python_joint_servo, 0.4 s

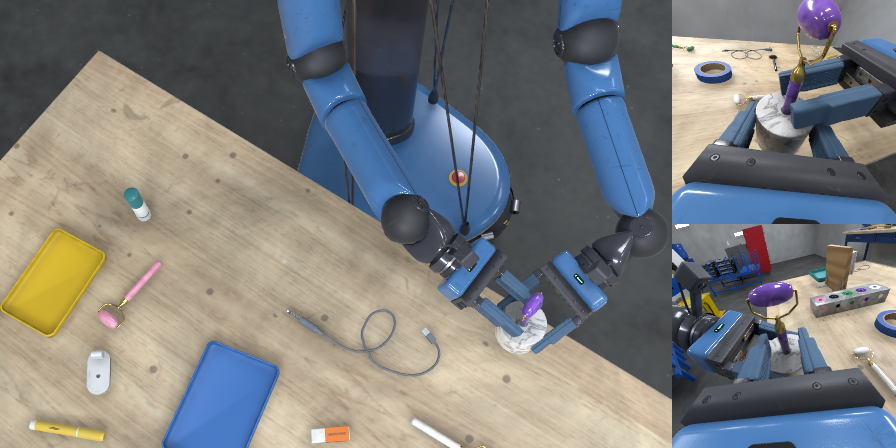R joints -8 0 99 50 -35 129, 615 -46 1020, 80 55 -24, 56 -83 0, 40. L joints -7 21 69 70 -67 96, 620 -41 982, 28 -90 -32, -96 -29 -2, 70. Torso joints 758. Base. Camera 843 -382 2213, -35 9 -93, 30 95 -2
right.servo_j([-0.132, 0.004, 1.728, 0.864, -0.612, 2.260])
right.gripper.move(0.040)
left.servo_j([-0.116, 0.360, 1.197, 1.221, -1.169, 1.674])
left.gripper.move(0.070)
torso.move(0.758)
base.move(0.000, 0.000, 0.000)

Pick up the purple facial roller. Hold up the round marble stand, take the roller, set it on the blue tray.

right.servo_j([-0.078, -0.089, 1.850, 0.877, -0.684, 2.237])
left.servo_j([-0.108, 0.362, 1.201, 1.218, -1.162, 1.684])
left.gripper.move(0.060)
